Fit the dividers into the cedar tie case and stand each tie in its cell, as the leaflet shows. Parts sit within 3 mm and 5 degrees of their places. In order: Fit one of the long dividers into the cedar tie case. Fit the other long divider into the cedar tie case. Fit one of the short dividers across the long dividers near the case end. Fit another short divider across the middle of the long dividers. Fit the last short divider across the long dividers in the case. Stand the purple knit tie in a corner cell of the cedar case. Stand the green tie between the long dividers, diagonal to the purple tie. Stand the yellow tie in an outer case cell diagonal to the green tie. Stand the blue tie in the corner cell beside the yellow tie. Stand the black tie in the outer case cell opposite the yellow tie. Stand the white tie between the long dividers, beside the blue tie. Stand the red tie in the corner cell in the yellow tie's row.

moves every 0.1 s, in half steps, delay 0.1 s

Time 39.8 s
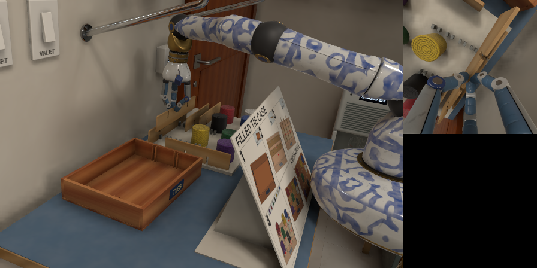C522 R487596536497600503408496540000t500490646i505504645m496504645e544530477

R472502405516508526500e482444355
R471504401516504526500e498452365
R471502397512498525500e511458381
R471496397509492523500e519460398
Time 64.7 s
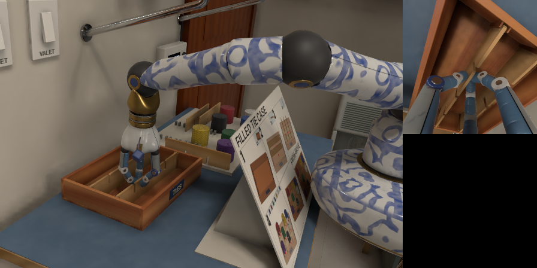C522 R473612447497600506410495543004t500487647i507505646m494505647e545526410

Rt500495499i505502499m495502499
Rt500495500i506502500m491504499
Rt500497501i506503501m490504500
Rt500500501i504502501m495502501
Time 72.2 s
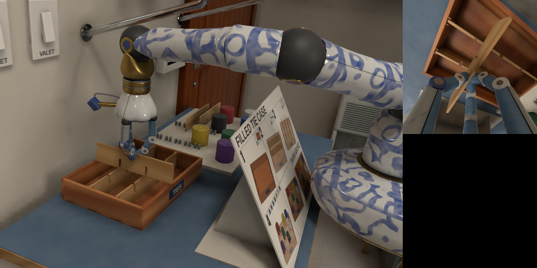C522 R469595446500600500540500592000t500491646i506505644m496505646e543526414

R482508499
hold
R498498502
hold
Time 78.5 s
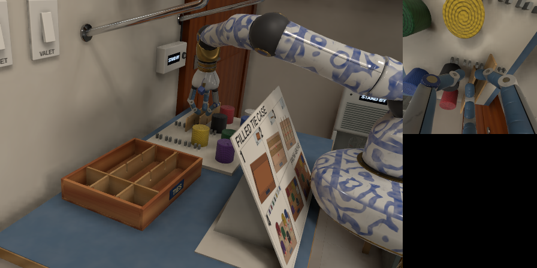C522 R513601558503598519418491557021t500482647i516509646m484509647e543525472

R524498604505474503500e535518588
R520498594505478503500e536522582
R518502580505482503500e537522569
R513508561503486504500e533524558
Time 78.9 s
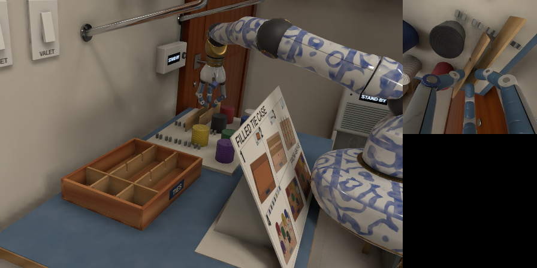C522 R518601578499598522410489542021t500482647i516509646m484509647e552530490

R509510545502490502500
R504506526
R501502508
hold
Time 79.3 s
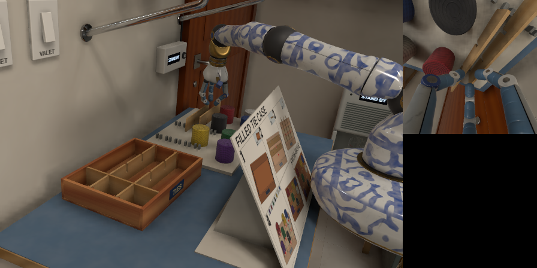C522 R519602584497597522408489538021t500482647i516509646m484509647e556534496

hold
R498510500502500502500
R498522500
R500526498502500500500
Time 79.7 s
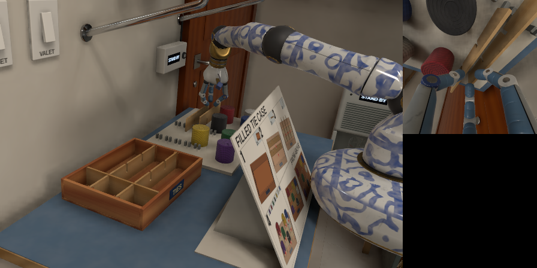C522 R519604584496597523408488537021t500482647i516509646m484509647e555534496

R500522500
R500520500
R500518500
R500512500
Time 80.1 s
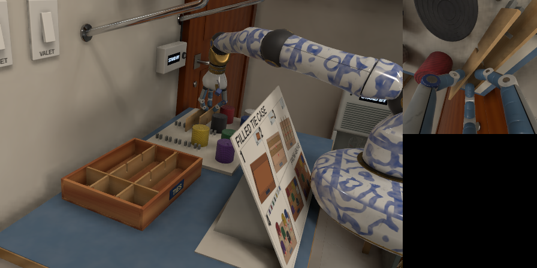C522 R519609584497597524408488537021t500482647i516509646m484509647e555536496

hold
hold
Rt500503500i498499500m503499500
Rt500505500i496498500m505498500
Rt500505500
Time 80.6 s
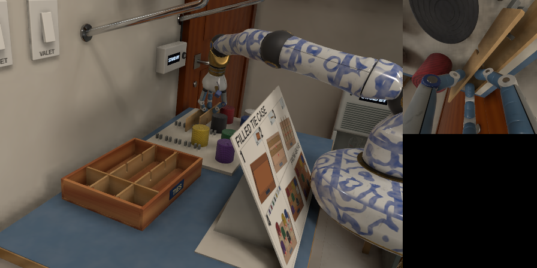C522 R519610584497597524408488537017t500484647i515508647m486508647e554537496

Rt500505500i496498500m505497500
Rt500505500i496498500m505497500
Rt500503500i496498500m505497500
Rt500500499i496497500m505496499
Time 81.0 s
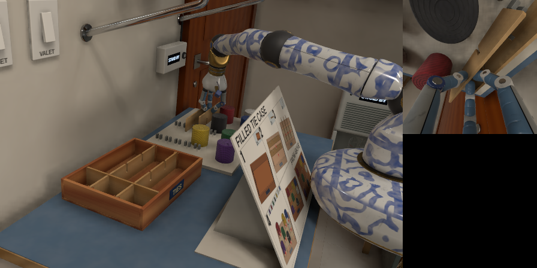C522 R519610584497597524408488537009t500488647i511507647m490507648e554537496

Rt500499499i500499500m506495499
Rt500509496i492495495m509493494
Rt500522488i478487482m523486481
Rt500532479i467481468m532480466
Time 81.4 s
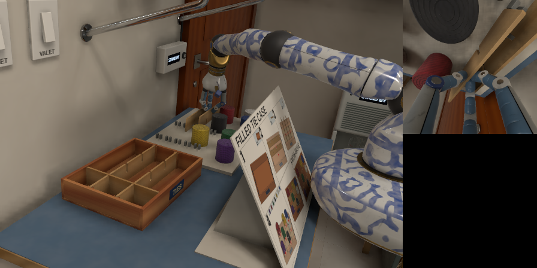C522 R519610584497597524408488537002t500489647i507505645m495505646e554537496

Rt500533476i466480465m533479463
Ri467480467m533479465
Rt500531477m532479465
hold
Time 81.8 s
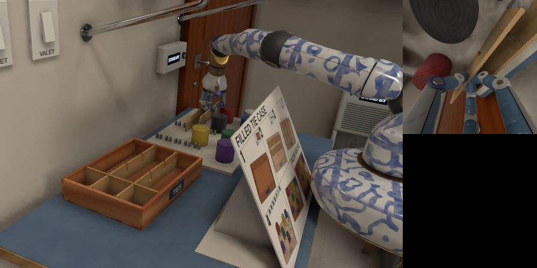C522 R519610584497597524408488537000t500490646i506505644m497505645e554537496

hold
R500476500
R500454500498500502500
R502444498
R501444496498498502500
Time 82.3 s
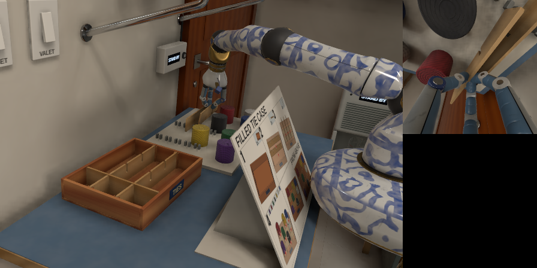C522 R519605584496597524408487537000t500490646i506505644m497505645e555534496

R507450479500492502500
R518462455503484504500e474434435
R525472423503476506500e472418409
R530482403503468508500e485406401
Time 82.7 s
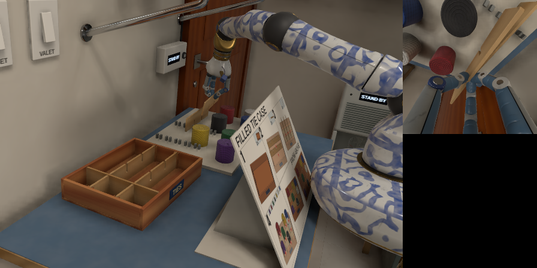C522 R521595579492597524406484532000t500490646i506505644m497505645e552523488

R532488392501466506500e500408407
R530492388501466504500e514414417
R524494387500468502500e521424424
R515496386500470500500
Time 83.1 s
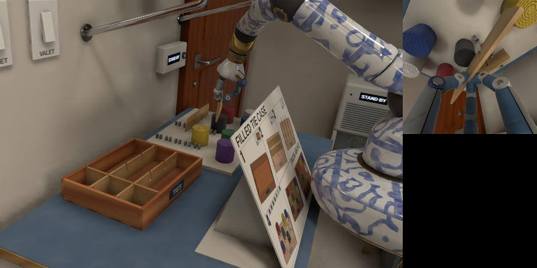C522 R527591558480595523403478508000t500490646i506505644m497505645e552503468

R508496388501472496500
R497498387501474492500e523458424
R486500389502474490500e517472423
R476500390504472489500e515480423
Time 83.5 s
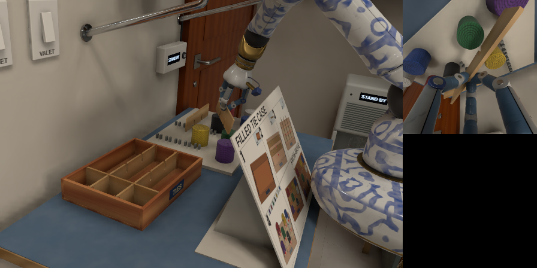C522 R528591533477595520403479487000t500490646i506505644m497505645e558490452

R468502394504470489500e513486425
R462504396505468491500e512494430
R455506400505466491500
R449508400507466491500
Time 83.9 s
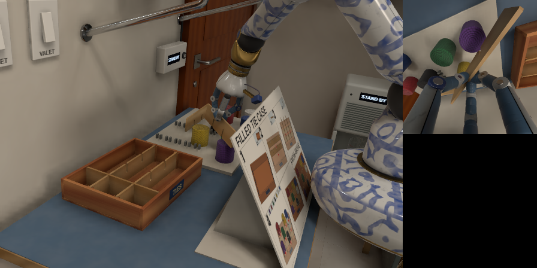C522 R522591510479596519407487466000t500491646i506505644m497505645e561486436

R443510405507468493500e503514437
R438510408507470493500
R434510413507472493500
R427508418505474495500
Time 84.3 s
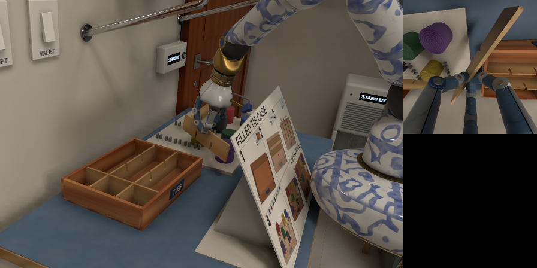C522 R507594487481596520419496441000t500491646i506505644m497505645e562490419

R420506425504472497500e485534464
R415504434502468498500e479536479
R408502439497464496500e472534500
R409498447493464495500e466532519
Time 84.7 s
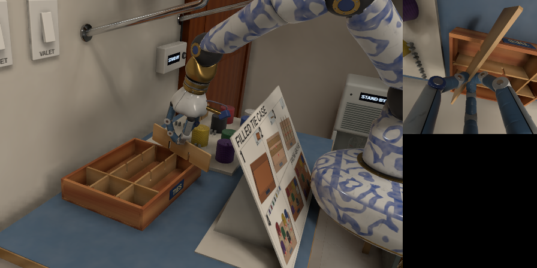C522 R492595472480596519432500427000t500491646i506505644m497505645e559496414

R419498459491466495500e466532527
R433500472493470497500
R448504479493476497500
R462506487494484499500
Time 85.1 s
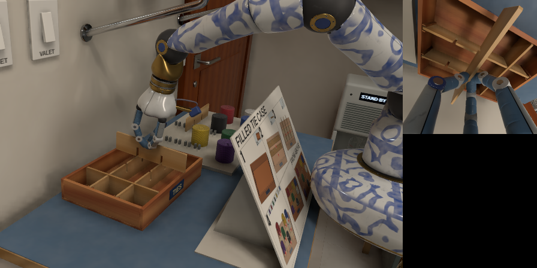C522 R474595462481598511452500412000t500491646i506505644m497505645e552504418

R479506495496492501500
hold
hold
hold
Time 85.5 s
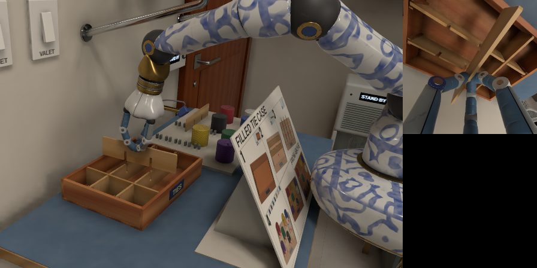C522 R469596460482598507459499409000t500491646i506505644m497505645e549507421

hold
hold
R500502502500504500500
R501506504502508500500
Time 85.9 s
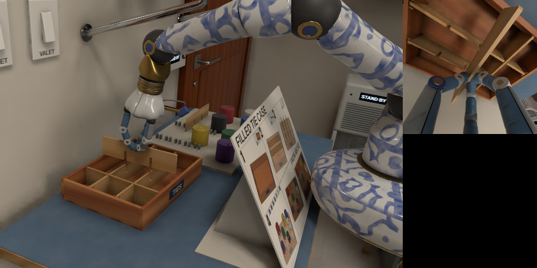C522 R469596460482598507458498409000t500491646i506505644m497505645e549507421

R501508504502510500500
R500506502500508500500
R500502502500504500500
hold
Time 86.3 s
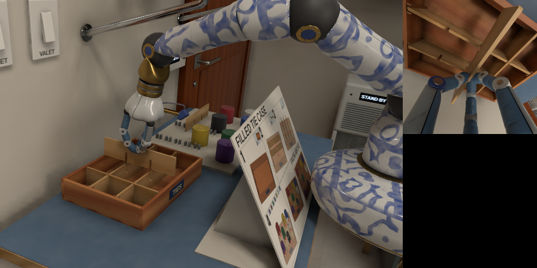C522 R469598461482598508453499412000t500491646i506505644m497505645e548508420

hold
R502506498500502502500
R502514498
R502516498
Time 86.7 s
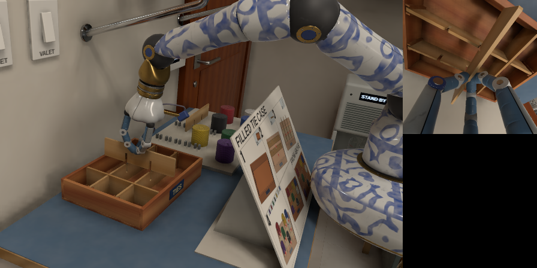C522 R469599461481598509452499412000t500491646i506505644m497505645e548509420

R500514502
R500510502
hold
hold
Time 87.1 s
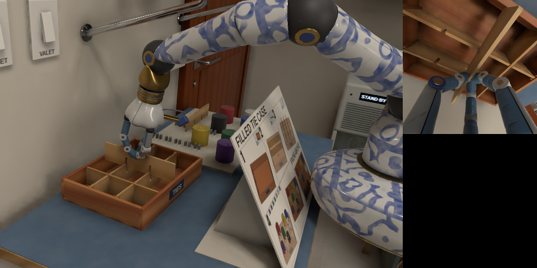C522 R469602461481598509452499412000t500491646i506505644m497505645e548510420

hold
R500510500500500498500
R500520500
R500528502
R500528500
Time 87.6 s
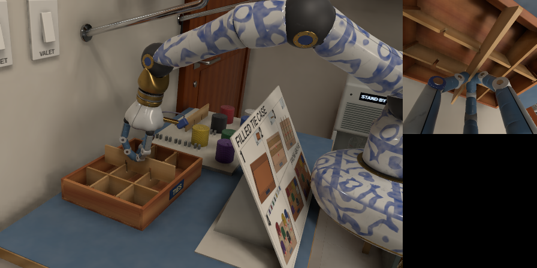C522 R469604461482598509452499412000t500491646i506505644m497505645e547511420

R500524500
R500520500
R502518500e493514497
R502518500t500524484i474484477m526482475
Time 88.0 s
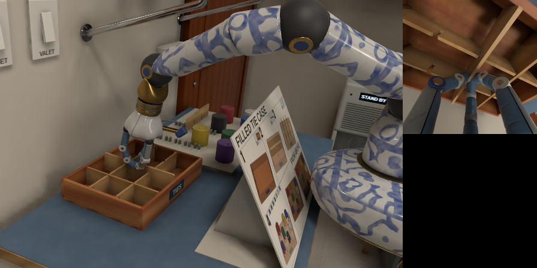C522 R469609461482598509452499412000t500491646i506505644m497505645e546514421

Rt500509496i490494494m510493494
R500502502t500499500i501500500m499500500
Rt500499500i501501500m499501500
Rt500499499i501501499m499501499
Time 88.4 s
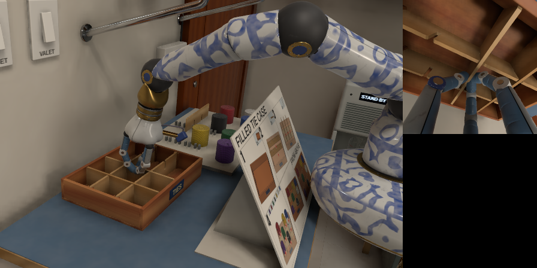C522 R469612461482598509452499412004t500488647i508506645m495506646e545515420

Rt500499499i501500499m499500499
R500500500t500497499i502501499m497501499
Rt500496500i501500500
Rt500497500m497501500
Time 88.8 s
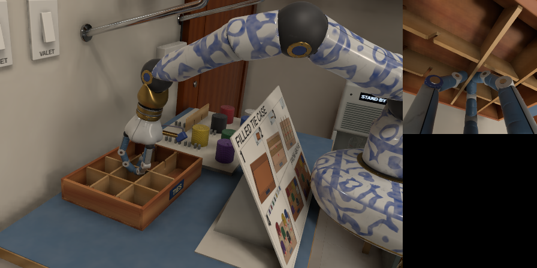C522 R469612461482598509452499412008t500486646i510507644m493508645e545515420

Rt500500501m499500500
Rt500501500i501500501m498501501
Rt500501500i502501501m496501501
Rt500499500i503501501m495500501
Ri503501501
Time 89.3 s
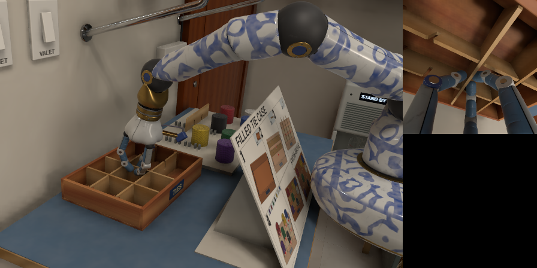C522 R469612461482598509452499412012t500485646i511507645m490509646e545515420

Rm497500501
hold
R500490500
R500464500
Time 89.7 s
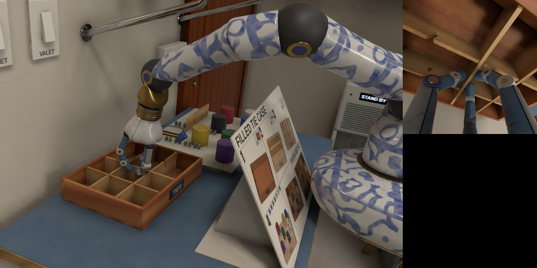C522 R469612461482598509452499412016t500484646i513508646m486508647e545515420

R507444507500504500500t500498500i503501500m498501500
R526444524500512500500
R547460546500522500500e520464497
R566480565500532498500e516470500
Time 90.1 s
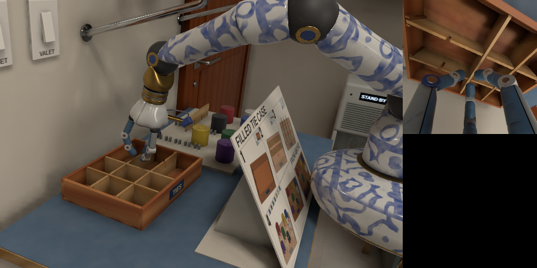C522 R473601465482598510447499415020t500482646i515509646m485509647e548509420

R578494575500540498500e513474506
R581500579500542498500e510478511
R579500581502542498500e504484516
R576500588502544498500e499492520
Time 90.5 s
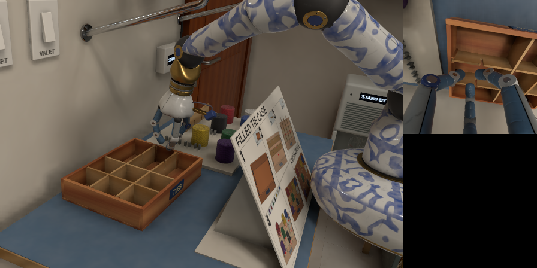C522 R490600481486598514425498434021t500482646i516509646m484510647e551503422

R568502593500546498500e490502530
R553500599500546498500e484512539
R542500605502546498500e477524548
R528500609502546498500e472534557
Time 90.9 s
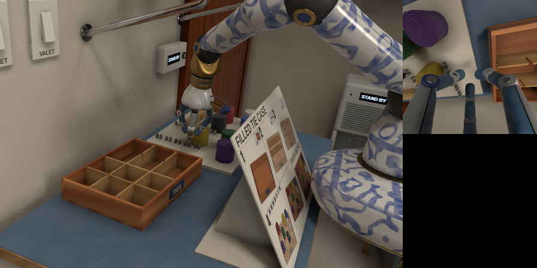C522 R504600502492598517407499464021t500482646i516509646m484510647e550502429

R515500613502546500500e470542567
R501500615500546500500e469552577
R491500617500544500500e473562589
R483500616502542500500
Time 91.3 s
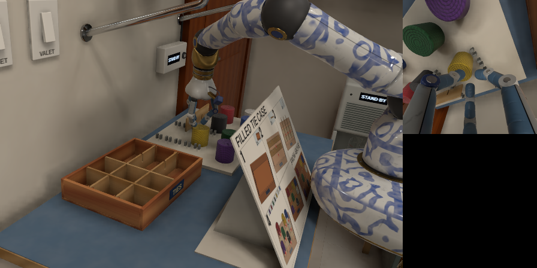C522 R506600527500598519400500498021t500482646i516509646m484510647e543511444

R479500616502540502500
R477498615502540502500
R477502603500536502500
R483510579501528504500
